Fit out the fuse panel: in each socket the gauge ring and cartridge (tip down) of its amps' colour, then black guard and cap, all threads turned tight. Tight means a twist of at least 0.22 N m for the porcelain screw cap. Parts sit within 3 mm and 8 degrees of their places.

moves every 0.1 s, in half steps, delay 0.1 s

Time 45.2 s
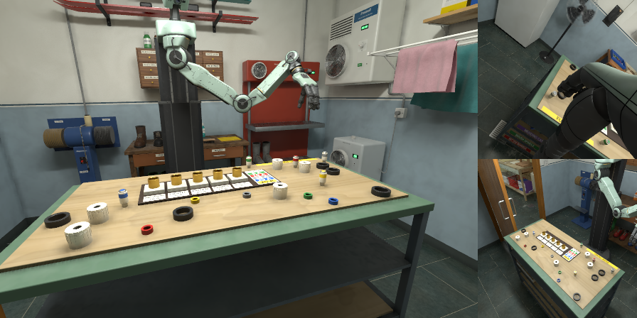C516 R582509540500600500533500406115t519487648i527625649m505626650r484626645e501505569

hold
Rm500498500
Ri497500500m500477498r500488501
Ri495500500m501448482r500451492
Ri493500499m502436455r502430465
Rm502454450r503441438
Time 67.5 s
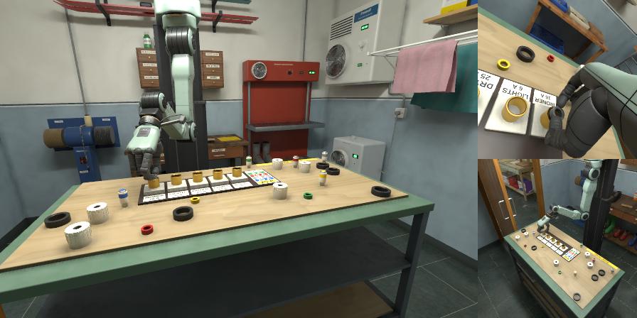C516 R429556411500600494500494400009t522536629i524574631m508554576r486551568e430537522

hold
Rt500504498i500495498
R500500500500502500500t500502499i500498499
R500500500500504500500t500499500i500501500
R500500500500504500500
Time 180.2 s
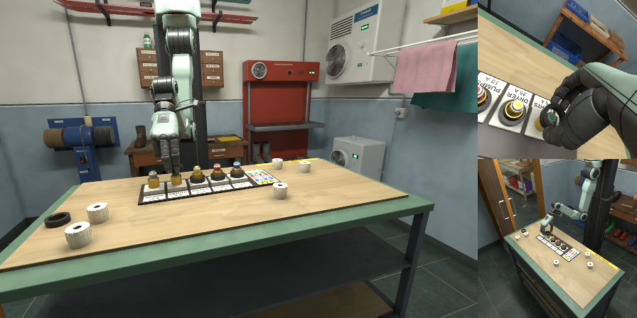C516 R445547417503600503513502401043t519525649i531586650m508586650r487551568e431536517

R500542500
R500532500
R500520500
R500510500
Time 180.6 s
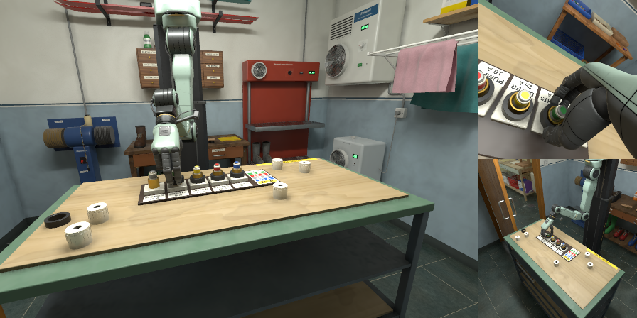C516 R446556417503600503513502401043t519525649i531586650m508586650r487551568e431537522

hold
hold
R500502500500502500500t501506499i500497499m500497499
Rt500499500i500499500m500499500
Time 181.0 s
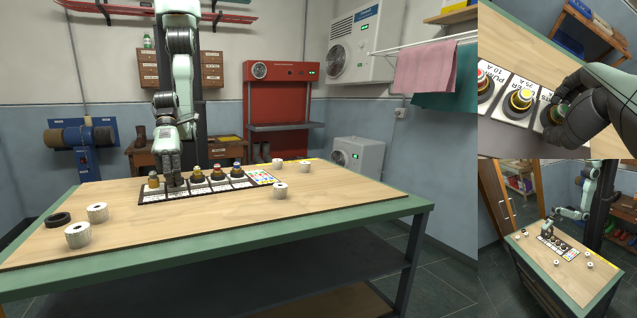C516 R446557417503600502513502401043t519524649i531586650m508586650r487551568e431537523

R500500500501504498500i500501500m500501500
R500500500501506498500
R500500500500504500500t500500499i500502500m500502500
R500498500500504500500t500499500m500502500
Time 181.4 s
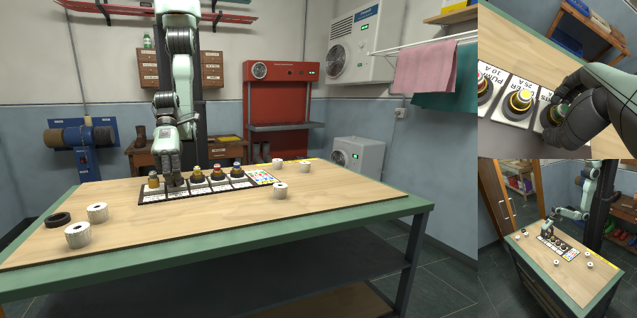C516 R446557417504600502510502401046t519522649i531587650m508587650r487551568e431537523

R498486499t500495500i500505500m500505500r500500501
R496468495t500493500i500508500m500508500r500498506
R483452485t500493500i500508500m500508500r500499506
R468442475t500496500r500499507
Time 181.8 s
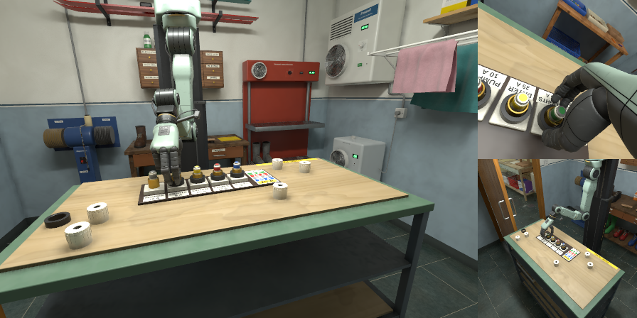C516 R445554417504600502508502400055t519518648i531592650m508593650r487550570e431537521

R450450459501502503500r500499506
R434464446501504503500i500501500r500499505
R426480441499506502500
R424492440499506502500
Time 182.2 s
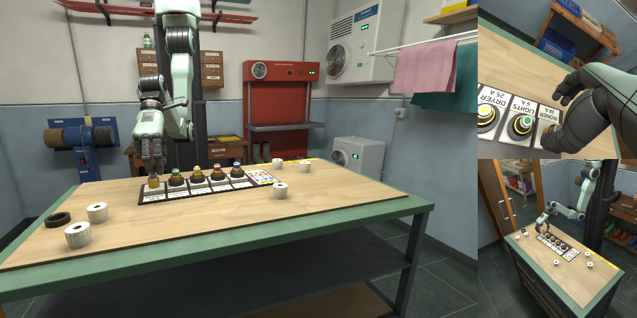C516 R435543408503600502507502400064t519514648i531597650m508598650r487548578e429534508

R424498440499508502500r500500501
R425498438498508503500
R425500438498506503500
R423500437496506502500
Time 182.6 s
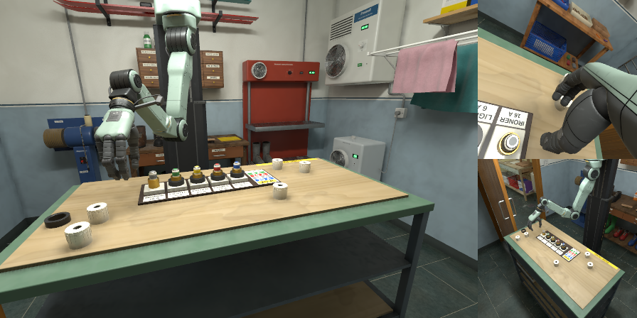C516 R418542395502600502502502400064t519514648i531597650m508598650r487548580e424530495

R422504439496508502500
R424508440498508503500
R426516441498506503500
R432526442496506502500
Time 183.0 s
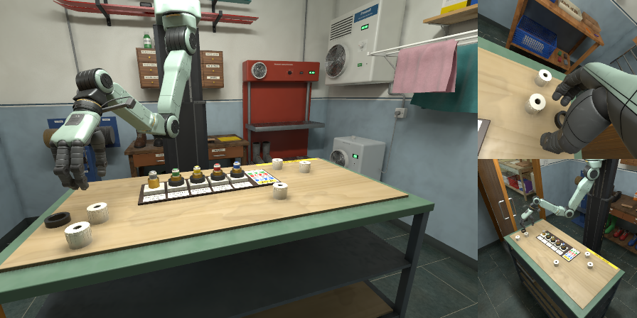C516 R400543381501600501497501400064t519514648i531597650m508598650r487548580e417524484

R444540453
R459548467
R479542481
R492532493
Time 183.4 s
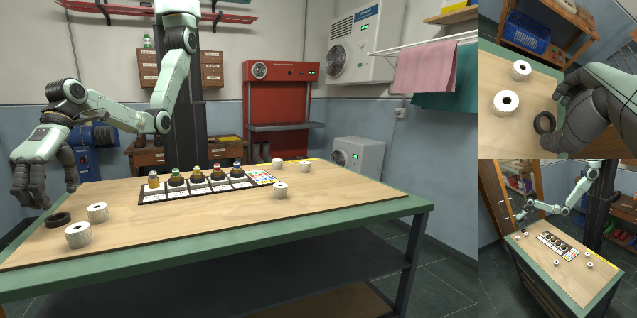C516 R387551370501600501494501400064t519514648i531597650m508598650r487548580e411519478

R500516500
R503506502
hold
hold
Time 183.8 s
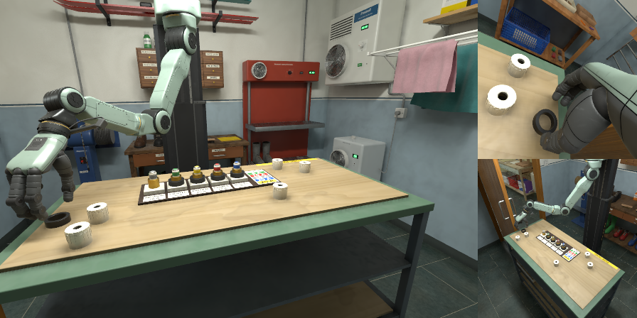C516 R386555370500600500494500400064t519514648i531597650m508598650r487548580e411519478

R502510501t500502500i500498500m500498500
R501520503i500499500m500499500
R501528503t500506500i500497500m500497500r500500499
R500528500t500503500r500500501
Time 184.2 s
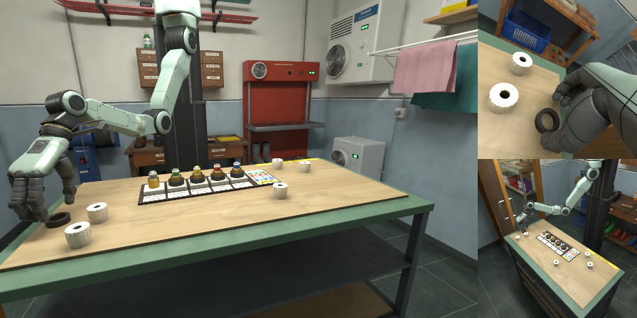C516 R387557370500600500494500400062t519515648i531596650m508597650r487548580e411520479

R500522500t500504500i500498500r500500499
R500514500t500499500r500500501
R500506500t500499500
hold
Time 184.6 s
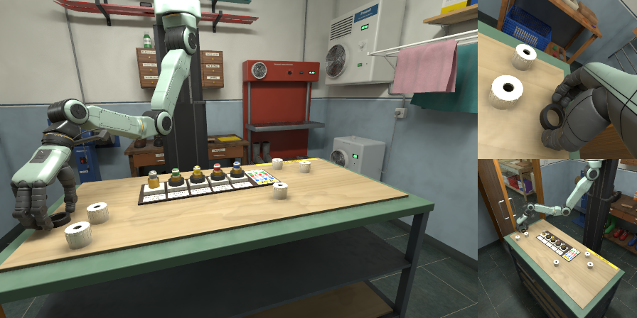C516 R386562370500600500494500400056t519519649i531594650m508595650r487548579e412521480

hold
Rt500503500i500496500m500497500
Rt500505500i500495500m500495500
Ri500494500m500495500r500500499
Rt500504500i500494500m500495500
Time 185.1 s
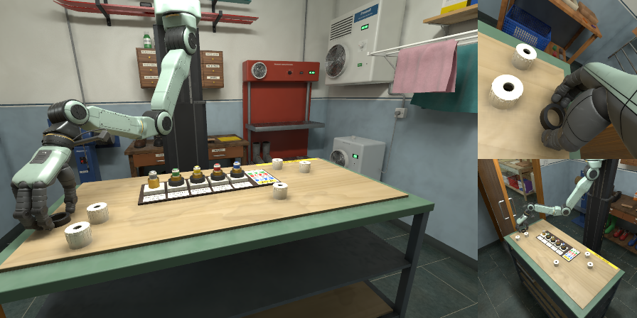C516 R387563370500600500494500400052t519520649i531591650m508592650r487548580e412521480

Rt500504500i500494500m500495500
Ri500494500m500495500
Rt500499500i500499500m500499500
Rt500505499i499498499m500499499r500500499
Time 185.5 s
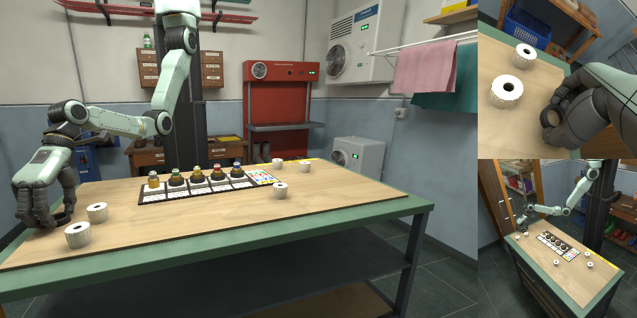C516 R387562370500600500494500400044t519523649i531585650m508587650r487548579e412521480

Rt501511499i499496499m500497499r500500496
Rt501514498i499494499m500495499
R502490501m500495499r500500496
R502474501t501513497i499492498m500492498r500500497
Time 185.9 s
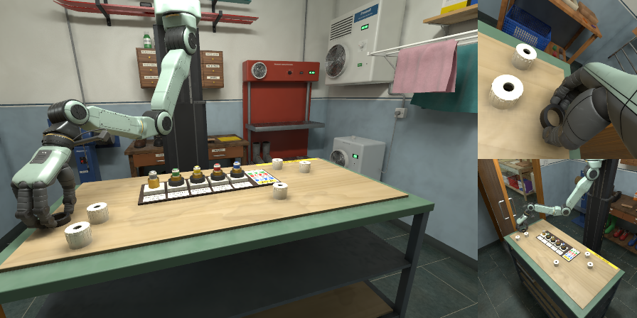C516 R387563370500600500494500400042t520525649i531585650m508587650r487548576e412521480

R506450506t501513498r500500497
R514426513r500501497
R528418528r500501497
R544426544502498501500
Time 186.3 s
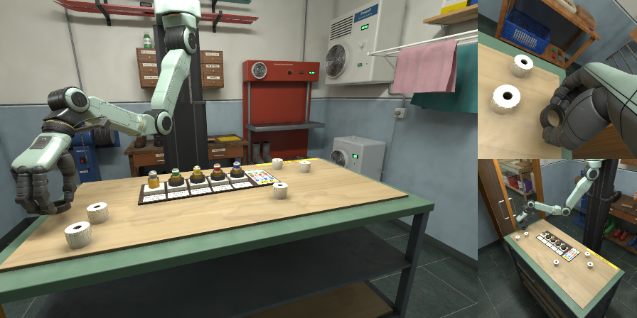C516 R388552371500600499494499400042t520524649i530584650m508586650r487549572e412521480

R561446559502496501500i500493499m499494498r500501497
R571468569503496499500
R575486574503496499500
R579498576r500502499
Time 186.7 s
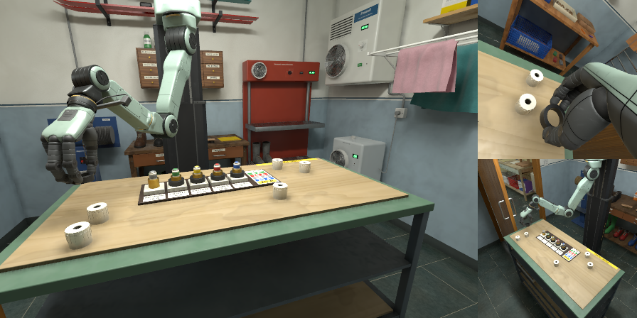C516 R400539383499600499496499400042t520524649i531584650m508586650r487550569e417525486

R578502576503496499500
R577504575
R574506571501496498500
R569510568
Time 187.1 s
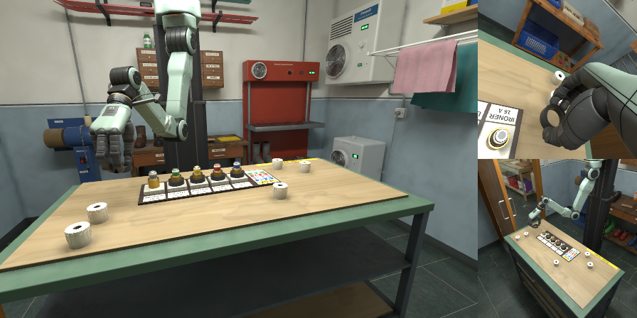C516 R417539400499600499498499400042t520524649i531584650m508586650r487552568e425532500

R554512555
R534514534
R517512515
R507506504
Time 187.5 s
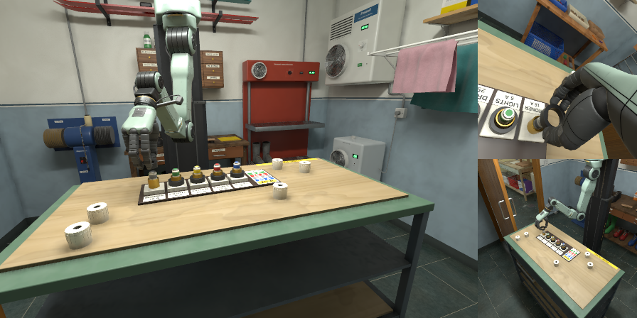C516 R429541412499600499499499400042t520524649i531584650m508586650r487552568e429535511

R502502501
hold
hold
R499510497503500495500
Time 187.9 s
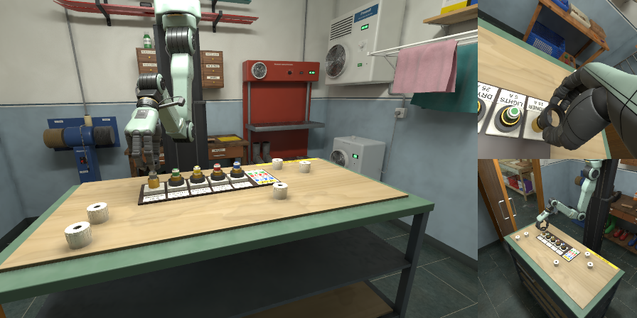C516 R430542412500600500499500400042t520524649i531584650m508586650r487552568e429535512

R501522494507500492500
R500534496
R501542498
R502546501
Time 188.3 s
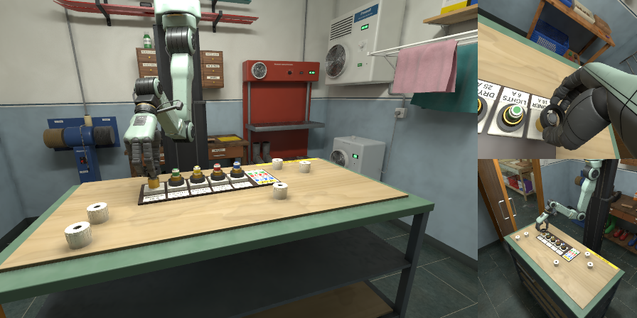C516 R430548411503600503499503400042t520524649i531584650m508586650r487552568e429535512

R501544503498500499500
R499534502
R500522500
R500510500
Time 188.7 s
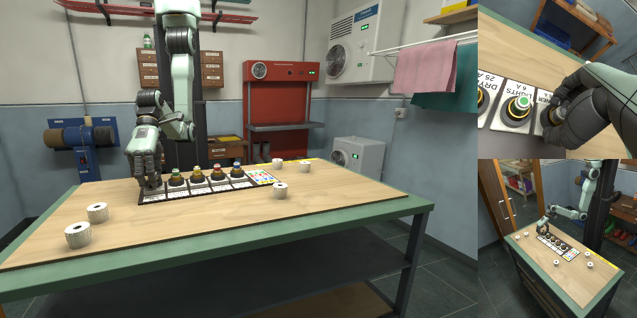C516 R430556412504600502499502400042t520524649i531584650m508586650r487552568e429536517

hold
hold
R500502500500498500500t500511498i499495499m500496499
R500502500500496500500t500504500i500498500m500499500
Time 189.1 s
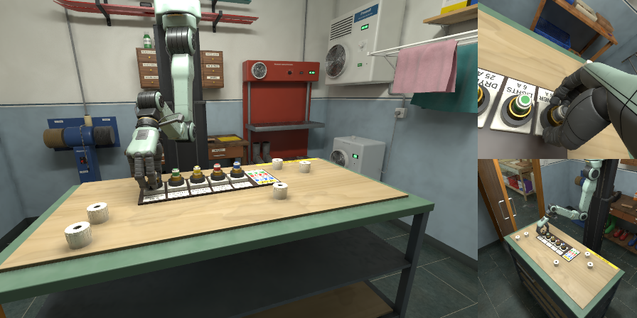C516 R430557412504600502500502400042t520524649i531583650m508586649r487552568e429536518

R500500500500496500500t500499500i500501500m500501500
R500500500500496500500
R498502499500496500500i500501500m500501500
R500498500500496500500t500499500i500501500m500501500
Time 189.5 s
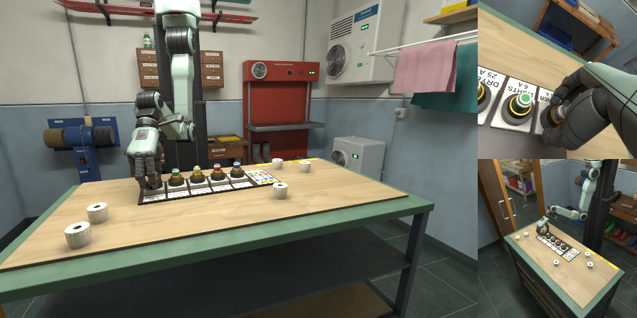C516 R430557412504600502503502400045t519522649i531585650m508587649r487552568e429536518

R502482501t500497500i500503500m500503500
R505464503t500494500i500508500m500507500r500498503
R523446511t500496500i500508500m500506500r500497507
R542434522502496501500t500499500m500503500r500497508
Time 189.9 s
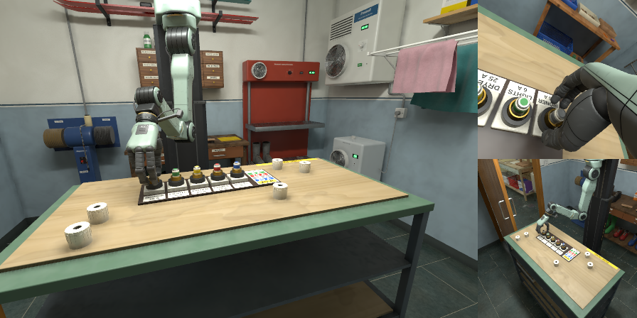C516 R431552412504600502504502400054t519518649i531590650m508592649r487551570e429536516

R565444536502488501500r500499507
R582462546500480500500r500499505
R584482547500472500500r500500503
R579494544501466498500
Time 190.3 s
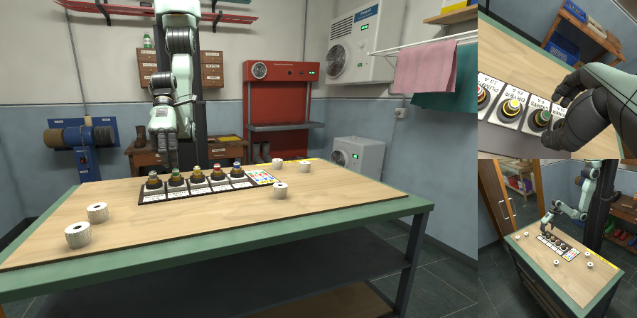C516 R446541420502600502515501401057t519518649i531594650m508594649r487548578e431536516

R574500541501462498500r500500501
R570502539501462498500
R570502539501462498500
R570500539498462499500
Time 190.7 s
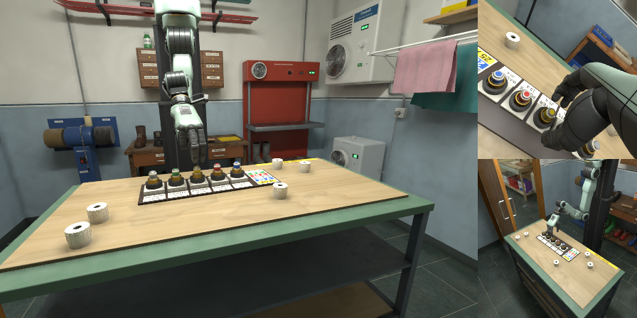C516 R462541429502600502542502409057t519518649i531594650m508594649r487548580e433536519

R570500539498464499500
R570502539501464498500
R570502539501462498500
R568500538501462498500
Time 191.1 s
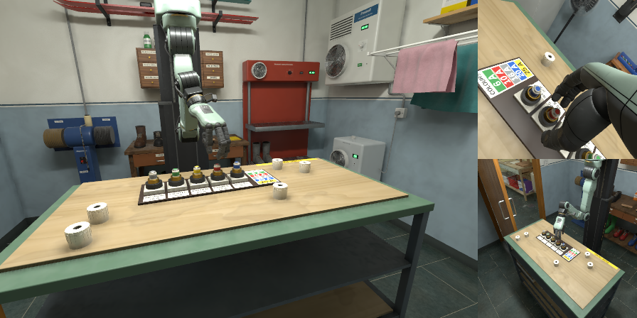C516 R478541438501600502565501424057t519518649i531594650m508594649r487548580e434537521

R568500538501464498500
R570500539498464499500
R570502539498462499500
R568502538501462498500
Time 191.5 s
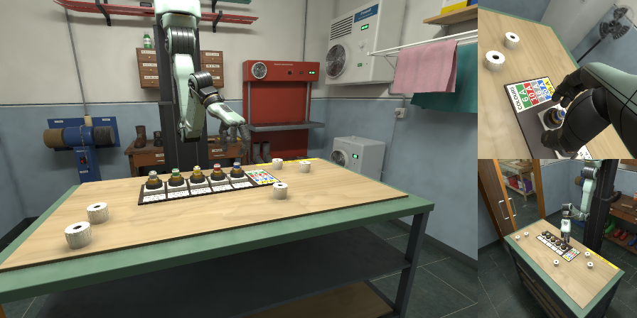C516 R493541446500600501584500446057t519518649i531594650m508594649r487548580e436536520

R568500538501464498500
R568500538501464498500
R570500539501464498500
R575502539498464499500
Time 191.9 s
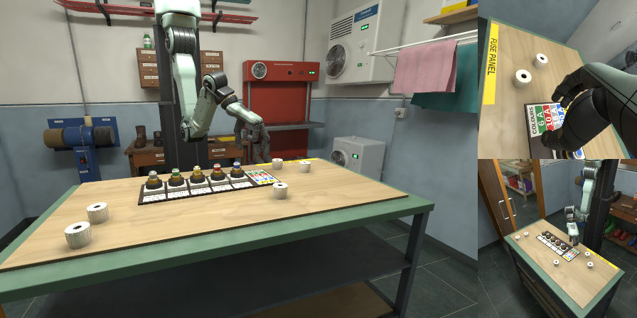C516 R508541455500600501596501471057t519518649i531594650m508594649r487548580e440535516

R583508544498468499500
R587514549501472498500
R582524546501482498500
R570532539501492498500
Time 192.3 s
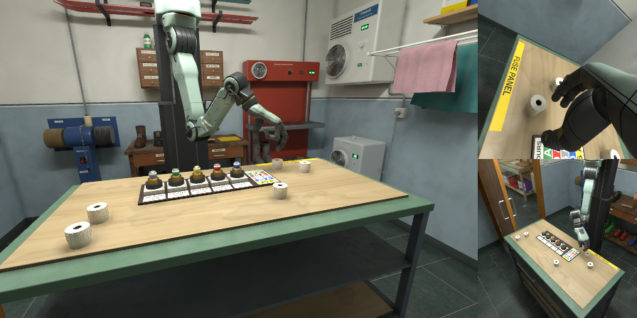C516 R526543465499600500600501494057t519518649i531594650m508594649r487548580e447534514

R543534525
R519530511
R503518502
hold
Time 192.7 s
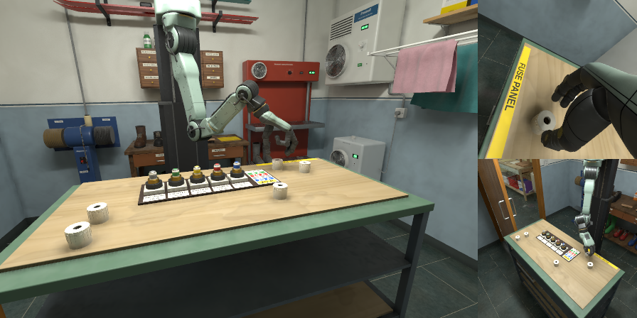C516 R534550470499600500600501496057t519518649i531594650m508594649r487548580e449534516

R501500498
hold
hold
hold
R499510502t500504500i499496500m500497501
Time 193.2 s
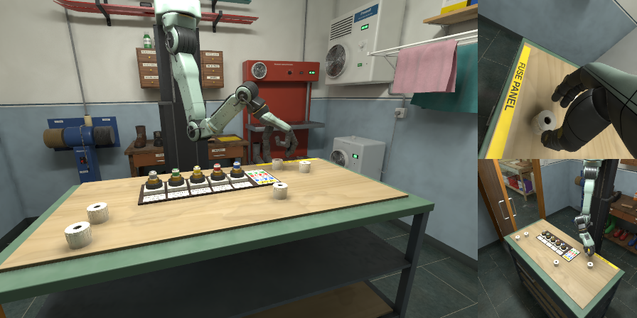C516 R535550469500600500600500496057t519518649i531594650m508594649r487548580e449534516

R498520503i499498500m500499500
R499528502t501508499i499496499m500497499r500500498
R500530500t500501500i500499500m500498500r500500501
R499524502t500503500i500497500m500498500r500500499
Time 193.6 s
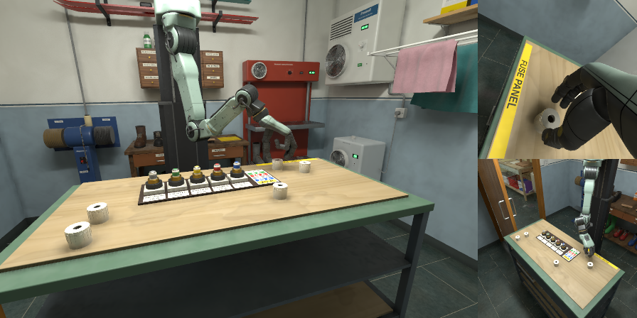C516 R534554470500600500600500496050t520522649i530591650m508592649r487548579e447535517

R500514500t500498500i501500500r500500501
R500506500
Ri500501500
R500500500t500499500
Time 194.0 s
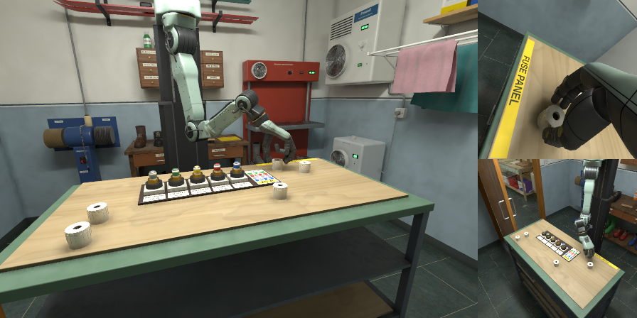C516 R534558470500600500600500496048t520523649i531589650m508590650r487548579e446535518

hold
Rt500502500i500499500m500499500
Rt500505500i500495500m500496500
hold
Rt500504500i500495500m500496500
Rt500504500i500495500m500496500
Ri500495500m501496500
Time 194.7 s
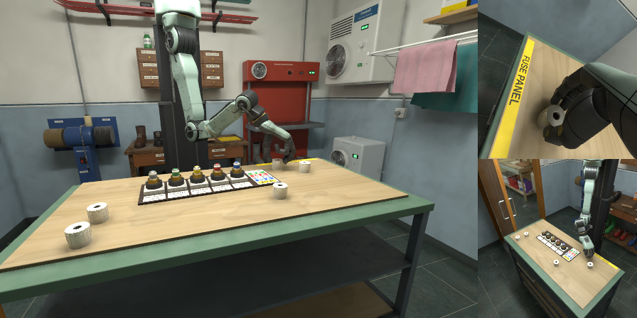C516 R534558470500600500600500496040t520527649i531585650m508586649r487548580e446535519

Rt500499500i501500500m501496500
Rt500504499i500499499m500499499
Rt501511498i499496499m499497499r500500497
Rt501517496i499493498m499495498r500500496
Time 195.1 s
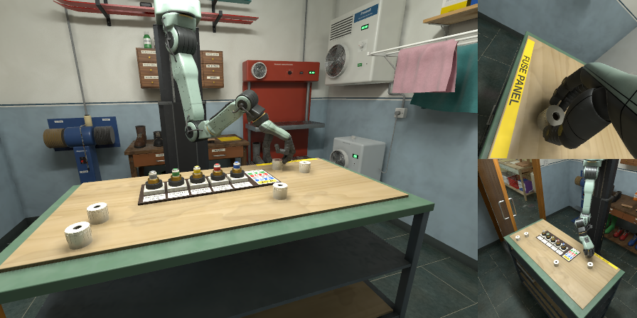C516 R534558470500600500600500496037t520527649i531583650m508583650r487548580e446535519

Rt501512498i499494499m500495499
Ri499493499m500494499r500500496
Rt501511498m500494498
Rt501512498r500500497
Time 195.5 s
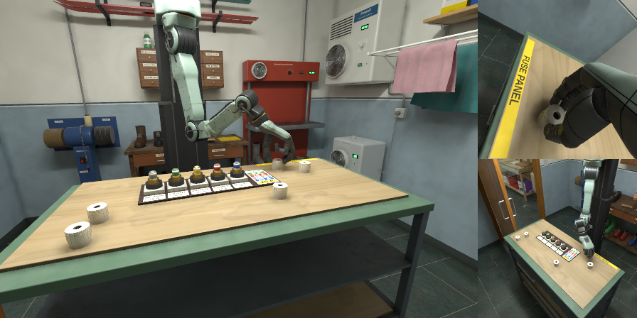C516 R534558470500600500600500496034t520529648i531582650m508583650r487548575e446535519

Rt501513497m500494498r500501497
Rt501514497r500501497
R500494500i499493498r500501497e499492502
R500482500r500501497e499480502
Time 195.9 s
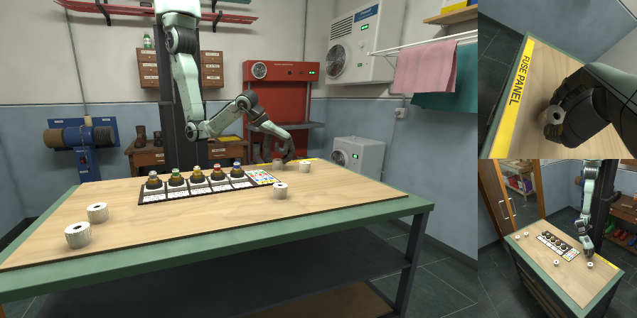C516 R534558470500600500600500496034t520529648i531582650m508583649r487549571e446535519

R500468500t501515497m500493498e499468502
R500456500r500501498e500460500
R500448500r500502499e501458498
R500450500e501458498
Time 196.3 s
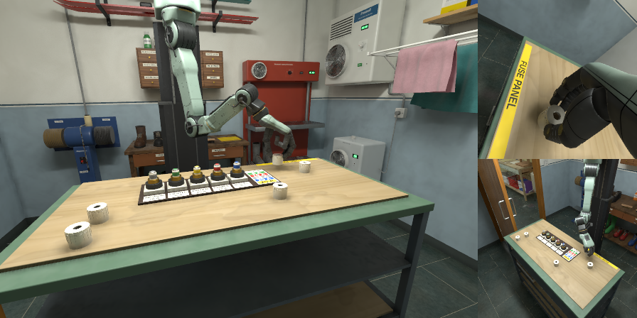C516 R534551470500600500600500496034t520529649i531582650m508583649r487550568e446529518

R500454500e501458498
R500458500e500458500
R500460500e499460502
R500460500e499460502
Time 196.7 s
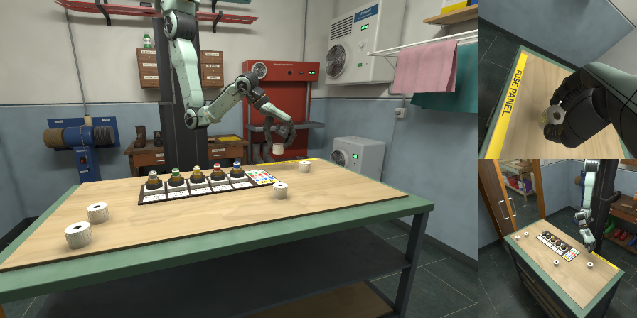C516 R534540470500600500600500496034t520529649i531582650m508583650r487552567e446519518

R500460500e499460502
R500458500e500460500
R498462499e499460502
R500460500e499460502
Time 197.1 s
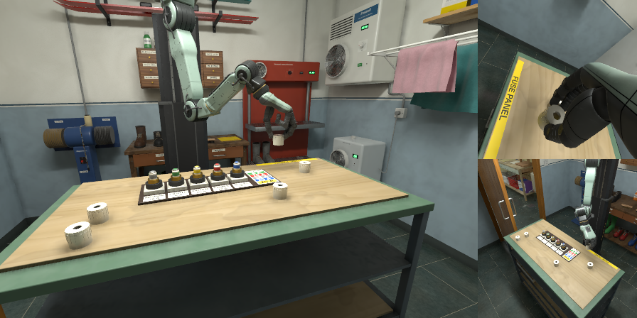C516 R534531470500600500600500496034t520529649i531582650m508583650r487552567e446510518

R500460500e499460502
R500462500e499460502
R500470500e495460504
R500484500e495474504
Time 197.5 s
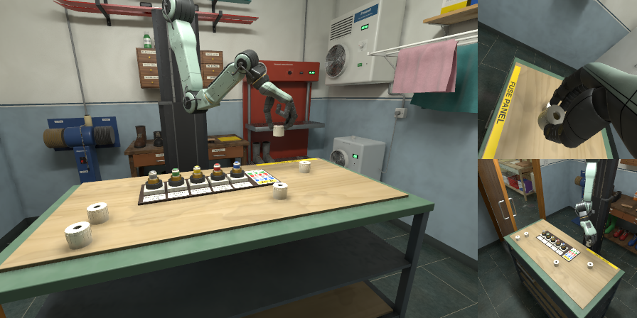C516 R534522470500600500600500496034t520529649i531582650m508583650r487552567e446501518

hold
hold
hold
hold
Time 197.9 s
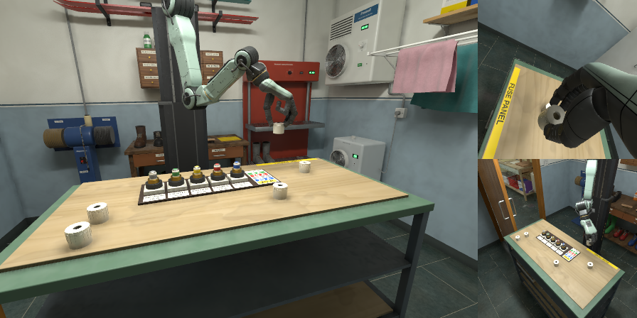C516 R534521470500600500600500496034t520529649i531582650m508583650r487552567e446498519

hold
R487502490
R472506477500498500500
R455510462500492500500
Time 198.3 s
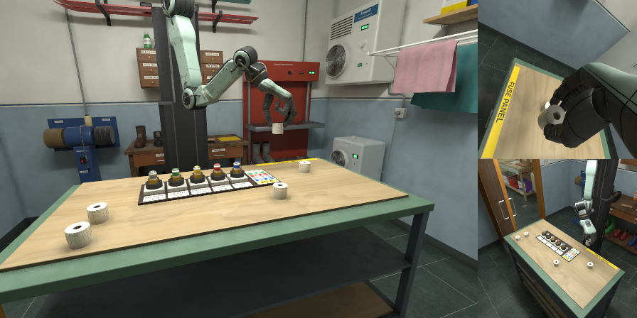C516 R533521468500600500600500496034t520529649i531582650m508583650r487552567e445498519

R443514451500482500500
R440516449500474500500
R445514452500468500500t501517496i499492498m500492497
R448514454499466502500
